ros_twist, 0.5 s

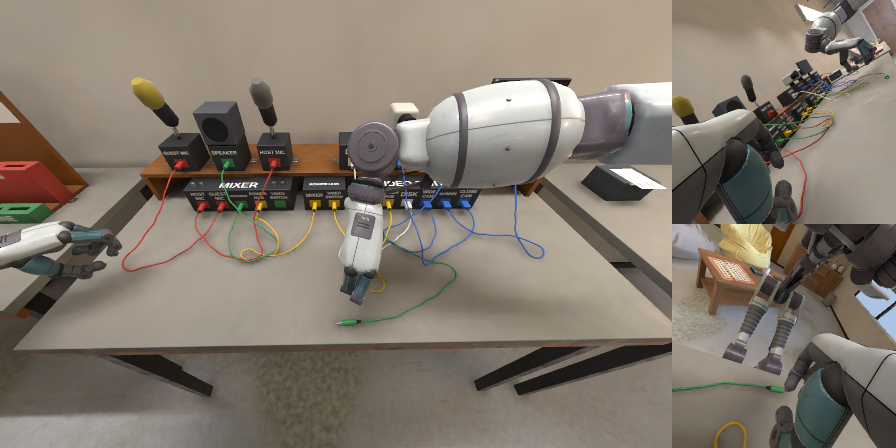R 487 -48 79, 1 2 -100, -96 29 0, 12, tips 24 35 133, 26 81 135, 9 55 93. L 550 511 67, 32 -39 -86, -54 68 -50, 9, tips 24 -38 133, 26 -79 135, 8 -54 93. Base. Head 0 45. Camera 246 0 484, 71 0 -71, 0 -100 0

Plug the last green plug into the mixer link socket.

right_twist: {linear: {x: -0.053, y: 0.015, z: -0.076}, angular: {x: -0.02, y: 0.00, z: 0.41}}
right_gripper: {position: 0.013}
right_thumb: {thumb_x: 0.000, thumb_y: 0.000, thumb_z: 0.000}
right_index: {index_x: 0.000, index_y: 0.000, index_z: 0.000}
right_middle: {middle_x: 0.000, middle_y: 0.000, middle_z: 0.000}
left_twist: {linear: {x: 0.000, y: 0.000, z: 0.000}, angular: {x: 0.00, y: 0.00, z: 0.00}}
left_gripper: {position: 0.009}
left_thumb: {thumb_x: 0.000, thumb_y: 0.000, thumb_z: 0.000}
left_index: {index_x: 0.000, index_y: 0.000, index_z: 0.000}
left_middle: {middle_x: 0.000, middle_y: 0.000, middle_z: 0.000}
cmd_vel: {linear: {x: 0.000, y: 0.000}, angular: {z: 0.000}}
head: {pan: 0.00, tilt: 0.00}
